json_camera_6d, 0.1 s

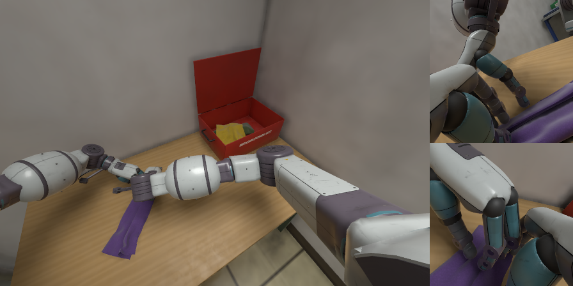R -292 210 794, -14 68 72, -3 -73 68, 87, tips 21 4 154, 30 112 155, 6 112 155. L -340 203 788, 40 69 61, -91 19 38, 10, tips 21 -43 153, 30 -73 155, 6 -73 155. Base. Head -12 45. Camera 1545, 0 -71 -71
{"right": {"position": [-0.292, 0.210, 0.794], "rotation": [-0.990, -0.073, -0.121, -0.029, -0.733, 0.679], "gripper": 0.087, "thumb": [0.021, 0.004, 0.154], "index": [0.030, 0.112, 0.155], "middle": [0.006, 0.112, 0.155]}, "left": {"position": [-0.340, 0.203, 0.788], "rotation": [-0.144, 0.703, -0.697, -0.907, 0.188, 0.376], "gripper": 0.010, "thumb": [0.021, -0.043, 0.153], "index": [0.030, -0.073, 0.155], "middle": [0.006, -0.073, 0.155]}, "base": [0.000, 0.000, 0.000], "head": [-0.211, 0.786]}

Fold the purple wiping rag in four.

{"right": {"position": [-0.292, 0.214, 0.798], "rotation": [-0.990, -0.073, -0.122, -0.029, -0.734, 0.679], "gripper": 0.088, "thumb": [0.021, 0.004, 0.153], "index": [0.030, 0.112, 0.155], "middle": [0.006, 0.112, 0.155]}, "left": {"position": [-0.339, 0.206, 0.792], "rotation": [-0.143, 0.703, -0.696, -0.907, 0.188, 0.376], "gripper": 0.010, "thumb": [0.022, -0.043, 0.153], "index": [0.030, -0.073, 0.155], "middle": [0.006, -0.073, 0.154]}, "base": [0.000, 0.000, 0.000], "head": [-0.212, 0.786]}
